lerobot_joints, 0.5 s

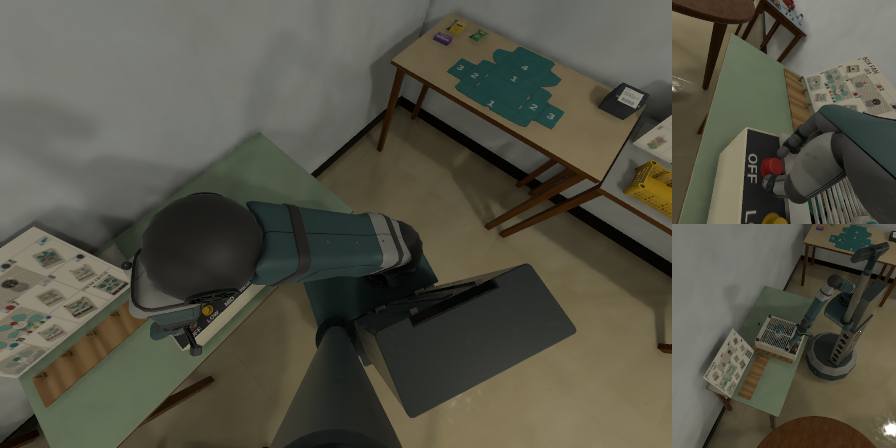R joints -83 39 111 -8 0, 111 564 872, 0 0 -100, 12 99 0, 15, tips 15 25 124, 15 68 126, 7 43 68. Torso joints 647. Base. Camera -8 153 1573, 34 -13 -93, -37 -93 0
{"j1.pos": -83.2, "j2.pos": 39.3, "j3.pos": 111.2, "j4.pos": -7.6, "j5.pos": 0.0, "grip.pos": 16, "thumb_x.pos": 15.1, "thumb_y.pos": 25.5, "thumb_z.pos": 124.1, "index_x.pos": 15.4, "index_y.pos": 67.8, "index_z.pos": 125.6, "middle_x.pos": 6.7, "middle_y.pos": 43.1, "middle_z.pos": 68.2, "t1.pos": 647.5, "forward.pos": 0.0, "left.pos": 0.0, "turn_left.pos": 0.0}

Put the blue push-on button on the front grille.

{"j1.pos": -75.1, "j2.pos": 35.3, "j3.pos": 108.6, "j4.pos": -0.3, "j5.pos": 0.0, "grip.pos": 31, "thumb_x.pos": 15.1, "thumb_y.pos": 15.6, "thumb_z.pos": 124.1, "index_x.pos": 15.4, "index_y.pos": 78.1, "index_z.pos": 125.6, "middle_x.pos": 5.7, "middle_y.pos": 43.1, "middle_z.pos": 73.8, "t1.pos": 647.4, "forward.pos": 0.1, "left.pos": 0.0, "turn_left.pos": 0.0}
